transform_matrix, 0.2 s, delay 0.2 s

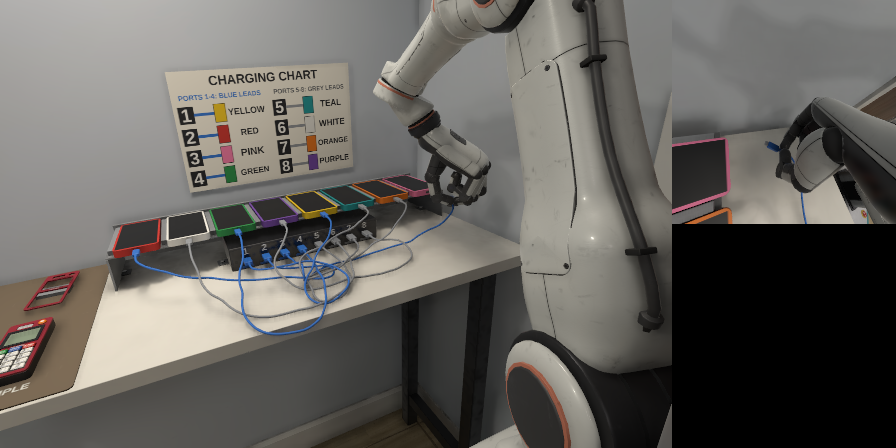R 565 -266 66, 20 -3 -98, -61 -79 -10, 0, tips 21 57 155, 27 74 157, 9 64 89, -14 61 80, -31 60 72. Base. Camera -71 268 343, 87 -34 -36, -39 -92 -7
matrix: 0.770 -0.608 0.195 0.565 -0.615 -0.788 -0.031 -0.266 0.173 -0.096 -0.980 0.066; gripper: 0.000; thumb: 0.021 0.057 0.155; index: 0.027 0.074 0.157; middle: 0.009 0.064 0.089; ring: -0.014 0.061 0.080; little: -0.031 0.060 0.072
base: 0.000 0.000 0.000

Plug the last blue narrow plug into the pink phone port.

matrix: 0.918 -0.356 0.175 0.571 -0.368 -0.929 0.045 -0.267 0.147 -0.106 -0.984 0.074; thumb: 0.027 0.077 0.144; index: 0.031 0.056 0.145; middle: 0.009 0.065 0.089; ring: -0.015 0.060 0.080; little: -0.030 0.059 0.072
